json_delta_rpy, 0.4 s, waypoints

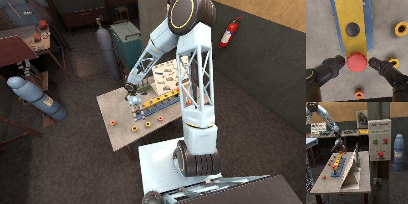R 539 222 136, 0 0 -100, -99 -12 0, 46, tips 0 -36 176, 30 125 157, 0 34 178, -30 125 157. Camera 11 189 928, 57 -12 -82, -20 -98 0

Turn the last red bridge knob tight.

{"arm": {"position": {"x": 0.1, "y": 0.0, "z": -1.1}, "rotation": {"roll": 0.0, "pitch": 0.0, "yaw": -1.0}, "grip": 0.18, "thumb": {"thumb_x": 0.0, "thumb_y": 9.7, "thumb_z": 0.0}, "index": {"index_x": 0.0, "index_y": -0.3, "index_z": 0.3}, "middle": {"middle_x": 0.0, "middle_y": -9.8, "middle_z": 0.0}, "ring": {"ring_x": 0.0, "ring_y": 0.4, "ring_z": -0.2}}}
